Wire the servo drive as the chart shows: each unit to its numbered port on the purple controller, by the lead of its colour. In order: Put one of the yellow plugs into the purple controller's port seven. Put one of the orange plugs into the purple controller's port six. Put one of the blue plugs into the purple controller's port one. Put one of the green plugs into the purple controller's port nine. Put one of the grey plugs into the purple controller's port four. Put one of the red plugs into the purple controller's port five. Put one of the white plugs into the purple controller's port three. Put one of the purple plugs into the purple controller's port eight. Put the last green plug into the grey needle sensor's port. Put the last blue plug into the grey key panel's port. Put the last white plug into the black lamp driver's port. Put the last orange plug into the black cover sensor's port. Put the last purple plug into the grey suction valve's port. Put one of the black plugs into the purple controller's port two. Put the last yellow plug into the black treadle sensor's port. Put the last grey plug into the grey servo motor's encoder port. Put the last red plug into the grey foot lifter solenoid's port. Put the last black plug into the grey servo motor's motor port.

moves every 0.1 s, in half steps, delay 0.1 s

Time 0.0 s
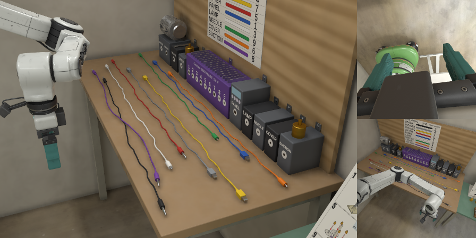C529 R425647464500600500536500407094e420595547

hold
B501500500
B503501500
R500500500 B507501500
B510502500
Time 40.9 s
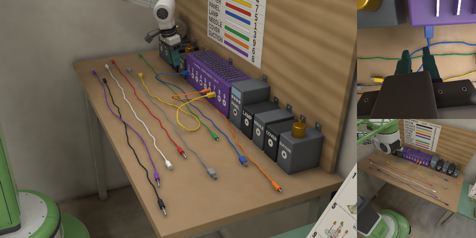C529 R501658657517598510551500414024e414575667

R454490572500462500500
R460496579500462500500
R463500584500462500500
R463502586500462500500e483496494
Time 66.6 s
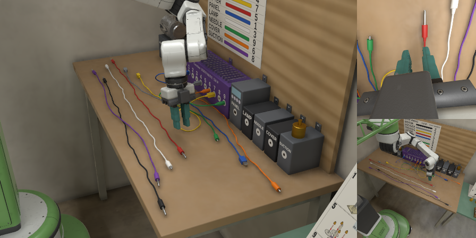C529 R507665527509598484412500453024e511588616

R496508472
R498504489500504500500
R500500500
hold
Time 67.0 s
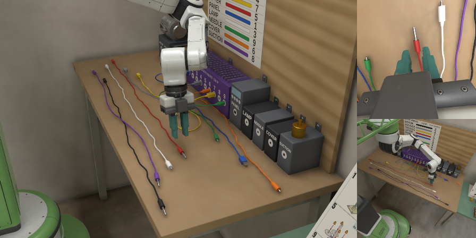C529 R506667520507598483407500463024e513590610

hold
hold
R497522503
R497544505
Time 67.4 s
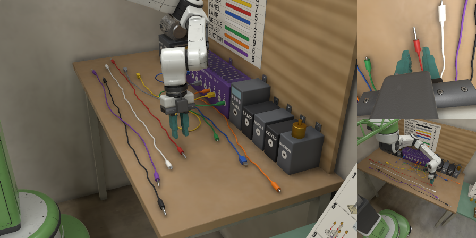C529 R506667520507598483407500463024e513589610

R496552507
R499546506
R499540504
R500534500e495514495
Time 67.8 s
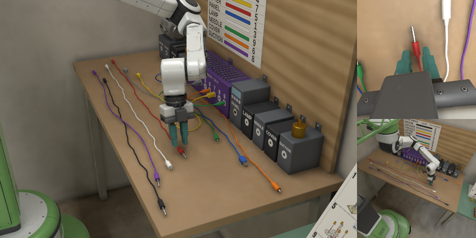C529 R505677521507598483407500463024e511595610

R500520500e499506496
R500508500e500500498
hold
hold
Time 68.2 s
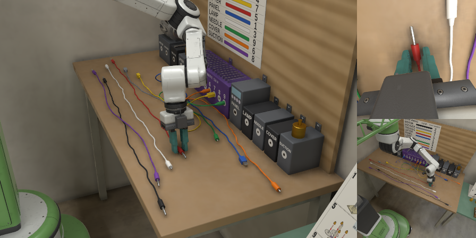C529 R505681521507598483407500463024e510596609

hold
R500500500500500500476
hold
hold
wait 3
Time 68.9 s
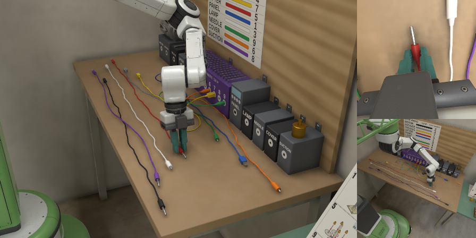C529 R505681521507598483407500463013e510596609

hold
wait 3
R499476504
R500452510500498500500
R502438527500484500500
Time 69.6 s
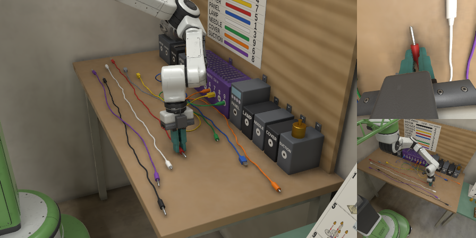C529 R505680521507598483407500463012e510596610

R502440546500470500500
R503444560500462500500e480476563
R504450566500462500500e475476566
R505458571500462500500e467480567
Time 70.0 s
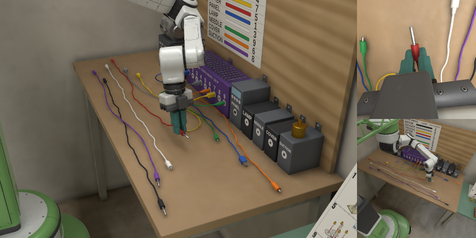C529 R506667530510598484415500447012e508591620

R503464572500462500500e461482567
R504472577502460500500
R503480580502462500500
R505488583500462500500
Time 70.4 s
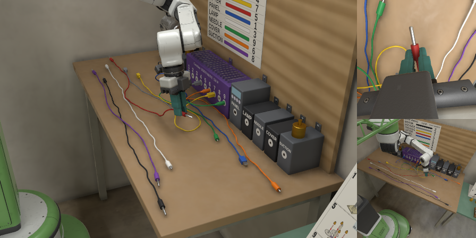C529 R507660545515598487434500425012e500587634

R504494585500462500500
R504496587500462500500e431484563
R504498587500462500500e430480558
R503498589502462500500
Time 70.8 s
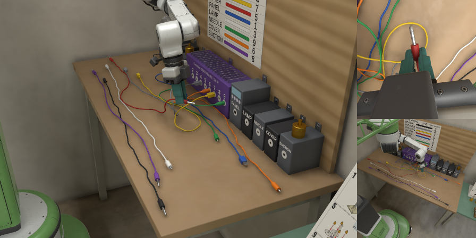C529 R508658563518598491457500410012e486584649

R503498589502462500500
R504498587500462500500
R504498587500462500500
R504502585500460500500
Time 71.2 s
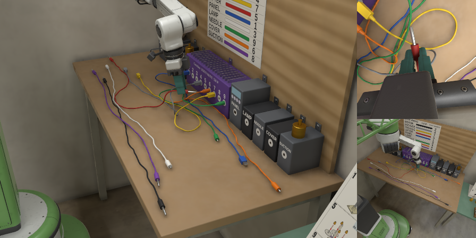C529 R509657582519598497483500401012e470581659

R507506581500460500500e437488525
R512518576500462500500
R516530569502462500500
R520544558502462500500
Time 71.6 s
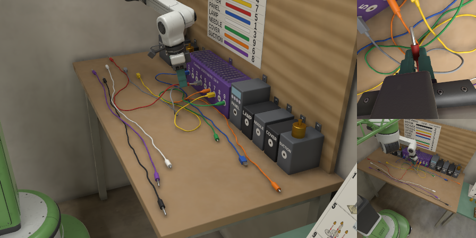C529 R510659599519598502512500401012e456579665

R524550550500466500500
R527540537500476500500
R527522524500486498500
R518508510
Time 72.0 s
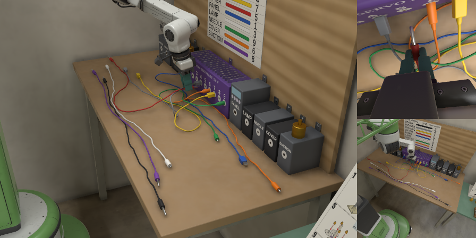C529 R515668610517598507535500406012e452585664

R507500504
hold
hold
hold
R506500501
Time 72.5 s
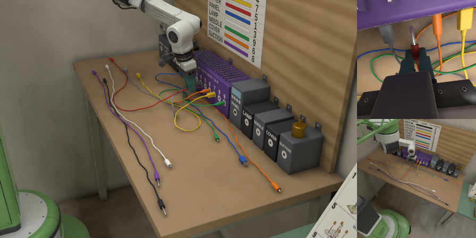C529 R518669611518598507537500407012e452586664

R512500503
R513500505
R513498505
R517498506
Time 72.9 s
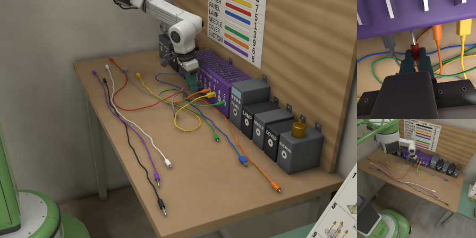C529 R520669612518598507537500407012e453586663

R521498509e515492499
R521498507
R523498509501500496500
R525498509
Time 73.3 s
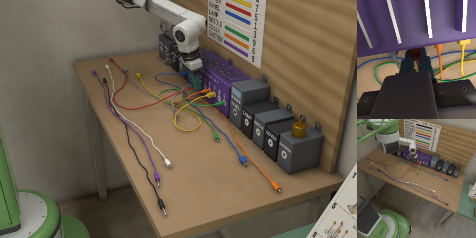C529 R523669613517598507537500407012e456585663

R527498510
R532498513503502495500
R530498511
R521498507501500494500
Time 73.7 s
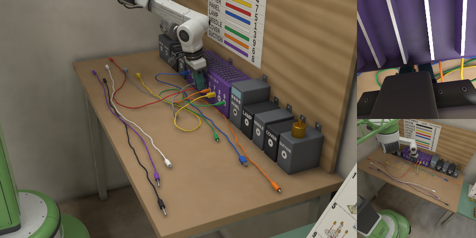C529 R527669615518598508537501407012e457585662

hold
R521498509
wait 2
R508498502501500494500
R496498499500500498500
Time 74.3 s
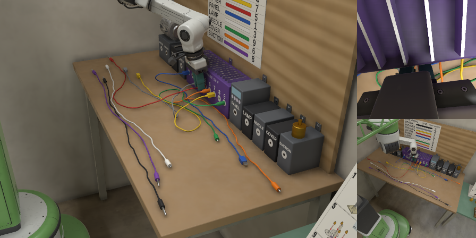C529 R527669615517598507537500407012e458585662

R495498497
hold
hold
R497498497500500500512
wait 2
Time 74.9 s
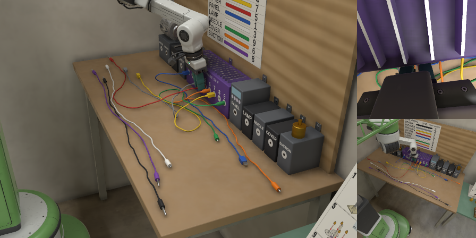C529 R527669615518598508537500407012e457586662

hold
hold
R498500500
hold
hold
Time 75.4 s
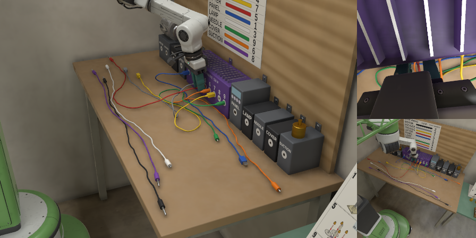C529 R526669614518598508538500407024e457586663

hold
R492480498
R482460498e491472512
R461448510500490500500
R442450524500478500500
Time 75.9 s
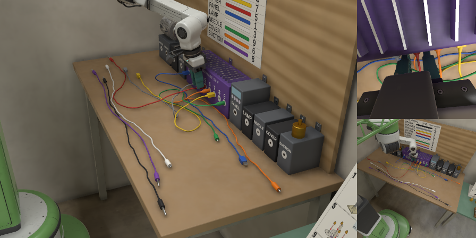C529 R524665614518598508537500407024e456583664

R426460541500470500500
R419472552500466500500
R417484564500464502500e393478514
R417492570500464502500e390476507
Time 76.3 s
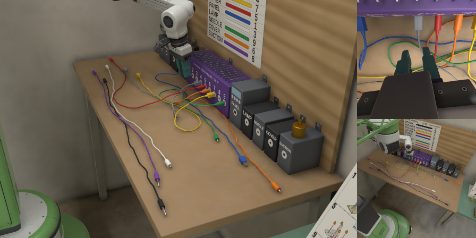C529 R510657622516598511555500416024e440578668

R418498574500464500500e388476498
R420500575500464500500
R422500577500466500500
R422500577500466500500
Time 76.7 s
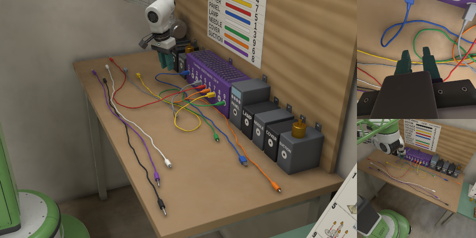C529 R493656637513598514575500434024e416574668

R420500577500464500500e406476473
R420502577500464500500
R420502577500466502500
R420500577500466500500
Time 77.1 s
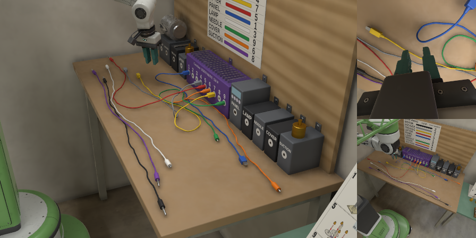C529 R478656652510598517588500452024e396569662

R420500577500466500500e434480465
R420500577500464500500
R420502577500464500500
R420504575502464500500
